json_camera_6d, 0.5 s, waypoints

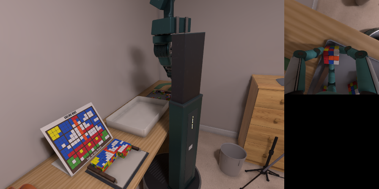R 462 -32 1655, 16 86 48, -57 48 -67, 44, tips 0 -32 152, 26 15 152, -25 14 151. Base. Camera 1443, -7 -92 -38
{"arm": {"position": [0.462, -0.032, 1.655], "rotation": [0.807, 0.167, -0.566, -0.568, 0.481, -0.668], "gripper": 0.044, "thumb": [0.000, -0.032, 0.152], "index": [0.026, 0.015, 0.152], "middle": [-0.025, 0.014, 0.151]}, "base": [0.000, 0.000, 0.000]}

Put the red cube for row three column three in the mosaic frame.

{"arm": {"position": [0.407, -0.086, 1.638], "rotation": [0.836, 0.167, -0.522, -0.532, 0.479, -0.698], "gripper": 0.029, "thumb": [0.000, -0.020, 0.148], "index": [0.010, 0.006, 0.146], "middle": [-0.013, 0.007, 0.146]}, "base": [0.000, 0.000, 0.000]}
